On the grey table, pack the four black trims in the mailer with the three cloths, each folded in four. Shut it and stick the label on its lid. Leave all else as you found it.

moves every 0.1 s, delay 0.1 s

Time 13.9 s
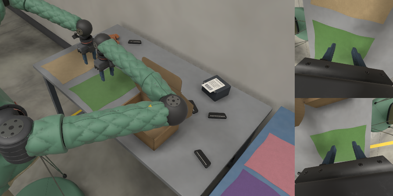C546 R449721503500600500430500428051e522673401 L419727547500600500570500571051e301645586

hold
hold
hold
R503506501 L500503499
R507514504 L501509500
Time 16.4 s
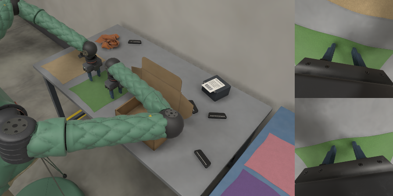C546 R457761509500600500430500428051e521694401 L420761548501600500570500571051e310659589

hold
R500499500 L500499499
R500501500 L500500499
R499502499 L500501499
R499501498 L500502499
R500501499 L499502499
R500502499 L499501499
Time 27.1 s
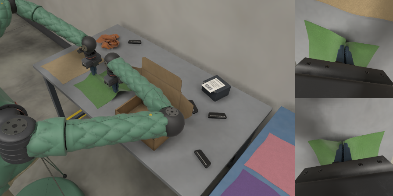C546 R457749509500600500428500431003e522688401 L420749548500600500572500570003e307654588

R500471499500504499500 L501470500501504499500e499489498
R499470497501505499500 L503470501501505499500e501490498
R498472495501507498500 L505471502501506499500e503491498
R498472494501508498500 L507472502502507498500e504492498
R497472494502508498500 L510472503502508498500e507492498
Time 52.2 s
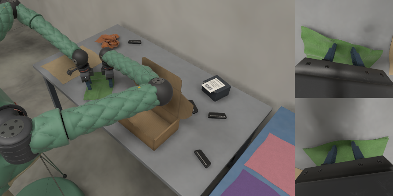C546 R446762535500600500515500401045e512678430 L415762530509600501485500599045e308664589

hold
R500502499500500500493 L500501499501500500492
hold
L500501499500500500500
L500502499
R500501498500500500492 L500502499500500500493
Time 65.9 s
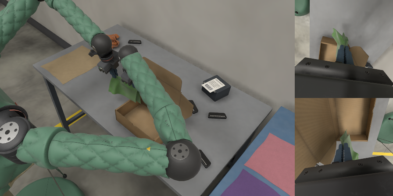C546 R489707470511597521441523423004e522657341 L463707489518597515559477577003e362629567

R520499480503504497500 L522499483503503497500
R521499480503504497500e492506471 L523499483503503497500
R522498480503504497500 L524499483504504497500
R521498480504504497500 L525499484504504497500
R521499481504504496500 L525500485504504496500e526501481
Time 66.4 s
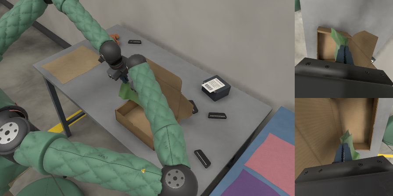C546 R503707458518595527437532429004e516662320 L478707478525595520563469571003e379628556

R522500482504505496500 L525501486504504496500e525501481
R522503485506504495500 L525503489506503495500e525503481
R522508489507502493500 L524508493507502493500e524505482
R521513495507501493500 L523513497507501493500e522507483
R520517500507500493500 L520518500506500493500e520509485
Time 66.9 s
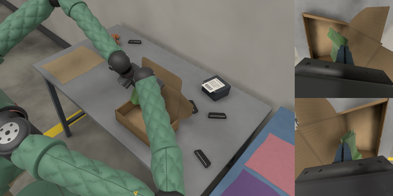C546 R516711451529589536438546437004e510668306 L493712473535589529563455563003e390627546

R517521504507500493500 L515522503506500493500
R513523506506500493500 L511523506507500493500
R508525507506500494500 L508525507506500494500
R505524506505500495500 L505525506505500495500
R503520504504500496500 L503521505504500496500
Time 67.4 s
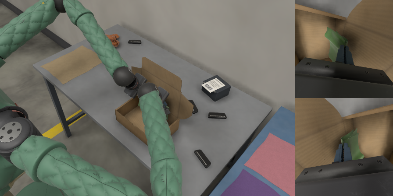C546 R523725454538581545444559442004e509673303 L500726476544581538557442558003e397633542

R501514503503500497500 L501514503502500497500
R499506501 L499506501
R499501500 L498501500501500499500
hold
hold
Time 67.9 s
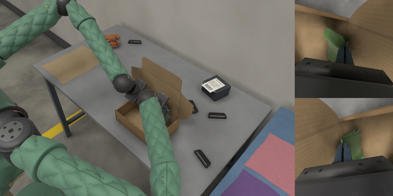C546 R524730454540579547445562444004e509674303 L501730476547579540555438556003e399635542

hold
hold
hold
hold
R499501501 L500501502
R500505502 L501504503e505507498
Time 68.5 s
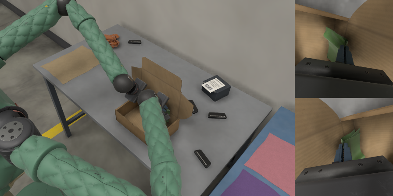C546 R524730455540579547445562444004e509674304 L501730477547579540555438556003e399636542

R501510503501500499500 L502509504e507508496
R500512502 L501511503
R496511496499501502500 L495511497499500501500
R491508491496501504500 L490507491497500504500
R487505488495500504500 L487504488495500505500
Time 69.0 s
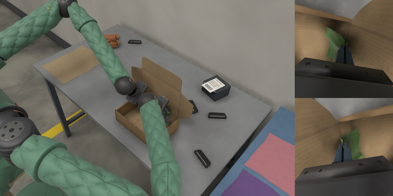C546 R524736454539580546444560443004e509675304 L501736477546580539556440557003e400639542

R486503488496500504500 L486503488495500504500
R486504488495500505500 L486505488495500504500
R487507488494500505500 L487507489495500505500
R488509489495500505500e501498501 L488509490495500506500
R489510490495500506500 L489510490495500506500
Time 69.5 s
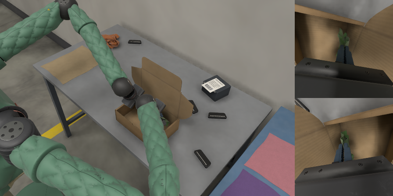C546 R518739448532586539440551438004e508676302 L495739471539586532561450562003e400642544

R490510490494500506500 L489511490494500505500
R489512490494500506500 L488513490494500505500
R489512491494500505500 L489511492495500505500
R490512491494500505500 L490512492495500506500e504515499
R491512492495500505500e503501505 L491513492495500505500e504516499
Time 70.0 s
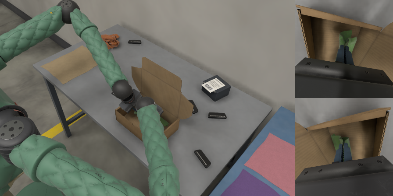C546 R512746443522593530435537434004e508675302 L489746465530593522565463566003e400648545

R492513492495501505500 L491513492495500505500e503518501
R492513493494501505500 L491513493494500505500e503518501
R492514494494500505500 L492513494494500505500e503519501
R493510495495500504500 L494511495496500505500e503519501
R496507496497500503500 L495507497497500503500e503517500
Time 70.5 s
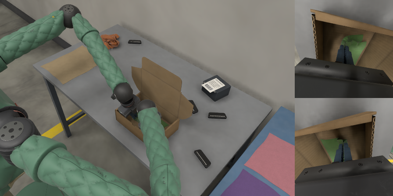C546 R508755439512597519431522431004e510676305 L485755461519597512569478569003e401657547

L496503498e502510500
R498499499
R498498499499500500500
L499499500500500501500
R500499500500500500500
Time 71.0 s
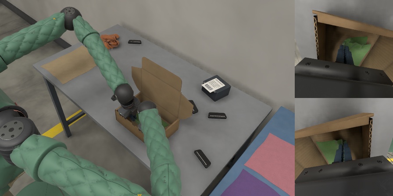C546 R507757438510598517431519430004e510676306 L484757460517598510569481570004e401659547

hold
R499498500
R498498500500500500520 L498498500500499500521
hold
hold
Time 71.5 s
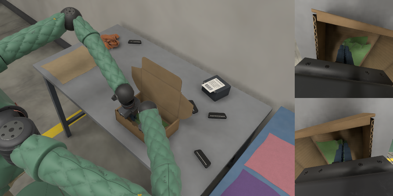C546 R507757438510598518431520430004e510676305 L484757460516598510569482570004e401659547

hold
hold
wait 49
R498498501 L498498501
L497498501
hold
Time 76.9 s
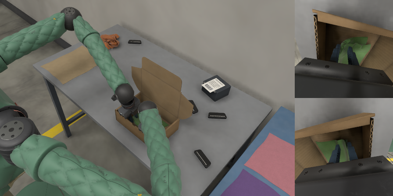C546 R507757438510598518431519430024e510676306 L484757461516598510569482570025e400658548

hold
R496490496498500501500 L497490497499501501500
R494479493497500503500 L495480494498501502500
R494467496496500504500 L495468495496500503500
R496458499494500505504 L496460499495500505504e494490504
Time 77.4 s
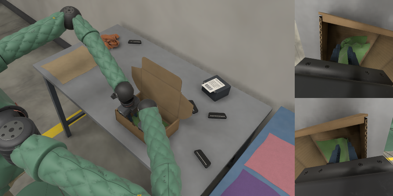C546 R506753437508599515431516430024e510675305 L483753459515599508570484570025e400657548

R498455503493499505500 L497455505495500506500e493488504
R499456507493500505507 L496456509495500506504e491489506
R495463512494500504500 L490463517496500506500e486492511
R490470517496500503500 L483471525497500505500e480494516
R483479523497500501500 L476480529e475496520
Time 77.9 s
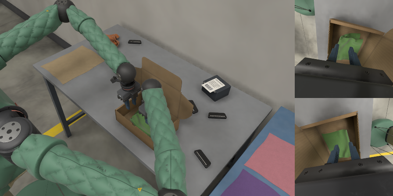C546 R505731439499600504430502429031e513669312 L481731463504600499570497571032e393649553

R478486526498500499503 L472486532500500501500e471496522
R474491527 L469490533
R473493527e512493536 L468492533501500501503
R473493528e511491539 L469494532
R474494528e510493540 L470495532
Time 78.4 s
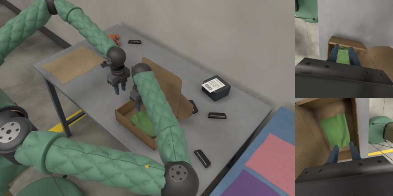C546 R492724455499600501430500429034e521663333 L464724482502600499571500571035e370645568

R473495528e509494541 L469495533
R472495528500500500503 L468495532
R472496529 L468496533501500501500
R472497529500500499500 L468497534501500501503e461502516
R473496529 L469497532
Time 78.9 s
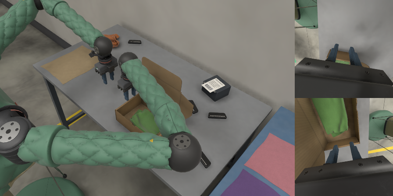C546 R478722471499600500430500429037e524659356 L448722501501600499571500571035e347644579

R472496529e502494546 L469497532
R472498529499500500500 L470498533
R473498530 L470498534
R474499530 L470499534501500501500e461504508
R474499530 L470499533
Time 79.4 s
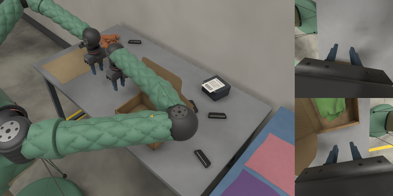C546 R463721487500600499430499429037e524656380 L431722519501600499571500571038e323646585

R473500530e494499547 L470499533
R472500530e492498547 L470500534
R473500530e491501545 L470500534
R474501529e490502543 L471501533
R475501530 L472501533
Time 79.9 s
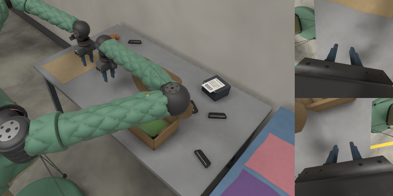C546 R450722503500600499430499429037e521655400 L416722537500600500571500571038e302649587

R474501530 L472501532
R474502530 L472501533e462510498
R474502530 L472501533e465508496
R475502530 L473502532e468510496
R475503530501500500503 L473503532500500500503e469511495
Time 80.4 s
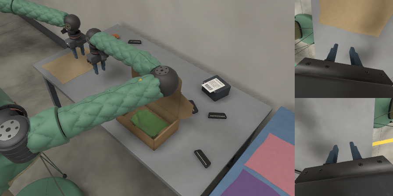C546 R434724522500600499430499429037e512655427 L399724558500600500571500571038e275655585

R474503531 L472503534e468511494
R474504531 L472504534e471511493
R474504531 L472504533e473511493
R475505531 L473504533e477511493
R474505532 L474504534e479509493
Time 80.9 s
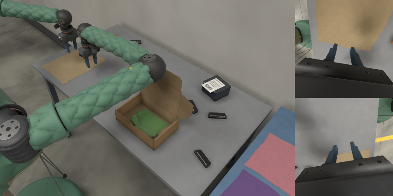C546 R420727540500600499430499429040e500657447 L383727577500600499571500571041e256661580

R475506531 L474506532e481508493
R475506531 L473506532
R474507531e470511536 L473506533
R473508532e468508535 L473507533
R475507531 L475507531
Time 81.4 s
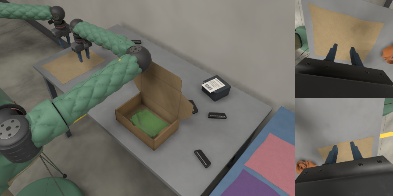C546 R405731558500600499430499429040e486660465 L369731596501600499571500571041e243665575

R480506525 L479506526
R487504516 L486503518
R493501507 L494500507
hold
L500498498
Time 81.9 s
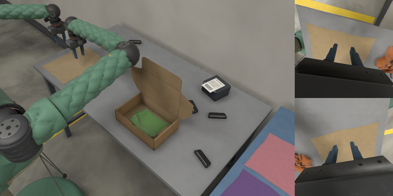C546 R397734569500600499430500429040e478662472 L360734607501600499571500571041e239667573

hold
hold
hold
R500499498 L501498498
R501499497 L502498497
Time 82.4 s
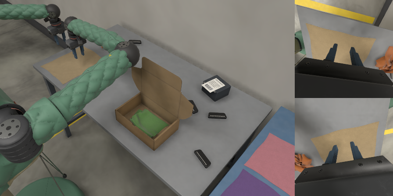C546 R397734569500600500430500429040e478662472 L360734607500600500571500571041e239667573

hold
hold
hold
hold
R502505499500499500500 L500504499
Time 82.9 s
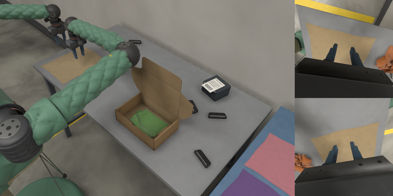C546 R397734569500600500430500429040e478662472 L361734607500600500571500571041e239667573

R504512500 L501512499501499500500
R506520500 L501520498e507502504
R507525500500499500500 L501525498500498500500e510501505
R506528499e497519504 L501528499
R503529499501499500500e496518504 L500529499500499500500
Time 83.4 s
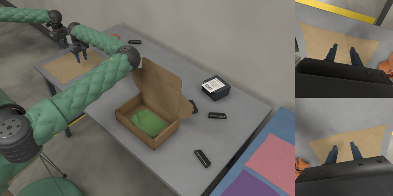C546 R400746569500600499431499428040e479669472 L361746607500600500569500572041e241668574

R501528499 L500528498e511510506
R500528499e494523506 L500528498e511507506
R501521499e494521505 L500521499e510502505
R500518498e494518505 L499516499e508504504
R500506499 L500506499
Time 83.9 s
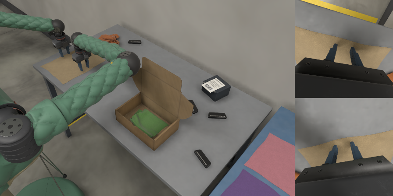C546 R401760569500600500431500427040e479676473 L361760607500600500569500573041e243672575

L500500498
L500498498
hold
R500499498
R500500499 L500499499
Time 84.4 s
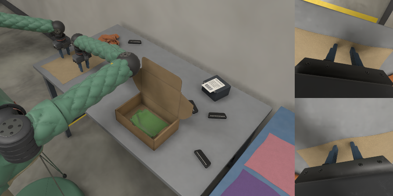C546 R401761569500600500431500427040e479677473 L361761607500600500569500573041e243672575

R500501499 L500501499
R500501498 L500501499
R500501498 L500501498
R500501499 L500501498
R500502499 L500501498
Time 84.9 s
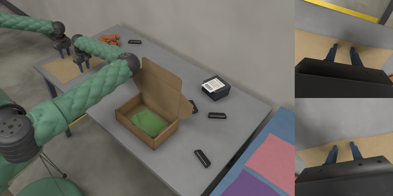C546 R401762569500600500431500427040e478677473 L361762607500600500569500573041e243672575

hold
L500502499
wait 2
L500501499
R499501499500500500490 L500501499500500500490
R500501499500500500490 L500501499500500500490
R500501499500500500490 L500501499500500500490
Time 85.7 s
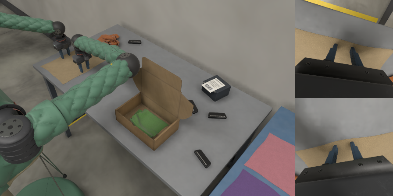C546 R401762569500600500431500427040e478678473 L361762607500600500569500573041e244672575

hold
R500501498500500500495 L499501498500500500494
hold
hold
L500500498
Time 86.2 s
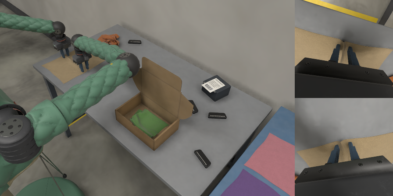C546 R401762569500600500431500427026e478678473 L361762607500600500569500573025e243672575

R500501498500500500492 L500501498500500500493
hold
R500501498500500501493 L499501498500500500493
hold
R500501498500500500495 L500500499500500500494
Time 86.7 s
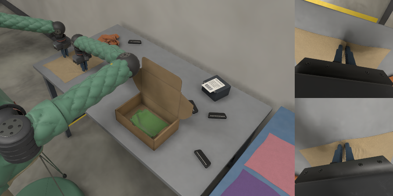C546 R401762569500600500431500427011e478678473 L361762607500600500569500573011e243672575

R500502499500500500495 L500501499500500500494
hold
R499501498
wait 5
L499500498
hold
L500501499
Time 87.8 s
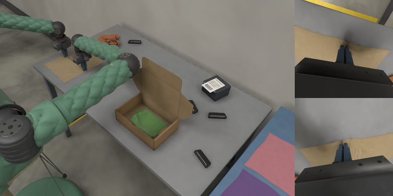C546 R401762569500600500431500427003e478678473 L361762607500600500569500573003e243672575

hold
hold
hold
R500502499
hold
R500501498
hold
hold
hold
hold
hold
hold
hold
hold
R500502499
hold
R500501498
hold
hold
hold
hold
hold
hold
hold
hold
R500502499
hold
R500501499
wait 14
R500494498 L500494498
R500486498 L500486498
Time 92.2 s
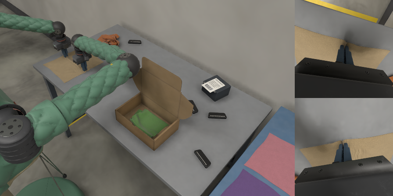C546 R401762569500600500431500427003e478678473 L361762607500600500569500573003e243672575

R500475499 L500475498
R499467498 L499467498
R500464498501500499500e498483501 L499464498
R500465498501501499500e497483502 L500465498500501500500e503492501
R500466498500502500500e497485502 L501465499500502500500e503491501
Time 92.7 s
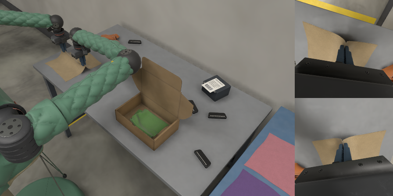C546 R401747569500600501431501427003e480668472 L361748606500600500569499573003e240669574

R501466498500502500500 L502465499500502500500e505493502
R502467495501503499500 L505467498501503499500e505493502
R502465493502505498500 L508466497501505499500
R503468490501505499500 L510467496501505499500
R505469488501505499500 L514469496501505499500
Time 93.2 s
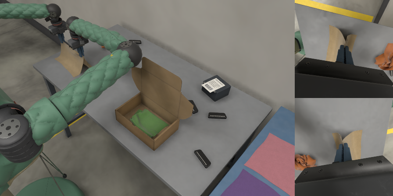C546 R401729567502600502427503432003e482658469 L364729606502600501573498568003e241665574

R508474485501507498500 L519474495502507498500
R510479481502508498500 L523479493502508498500
R512488478501509498500e509491489 L527487489501509498500
R515493476501510498500e510490487 L530493487501510498500
R515496476501509498500e511496487 L531496485501510498500
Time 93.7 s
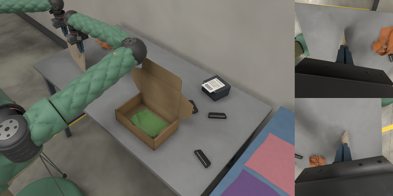C546 R407719558506600504418507444003e488649460 L376719603506600503582493556003e250661578

R516497476501508498500e512499486 L529497484501508498500
R516497476501508498500 L530497483501508497500
R516497477500508498500 L529497484501507498500e528494509
R516497478500507499500 L529497484501507498500e530494509
R516498477501507499500 L530497483501507498500e531496509
